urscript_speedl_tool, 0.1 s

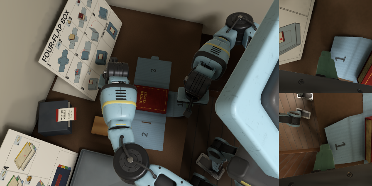R 229 917 322, 7 100 -1, -99 8 14, 0. L -96 917 373, -19 98 4, 97 19 -15, 0. Base. Camera 943, 2 93 38, 100 -3 0

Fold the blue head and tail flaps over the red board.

speedl(in_tool([0.002, 0.024, -0.074, -0.10, -0.01, -0.01]), a=5) # right
rq_move(254) # right
speedl(in_tool([-0.001, 0.013, -0.082, -0.09, -0.02, 0.00]), a=5) # left
rq_move(255) # left
set_base([0.000, 0.000, 0.00])
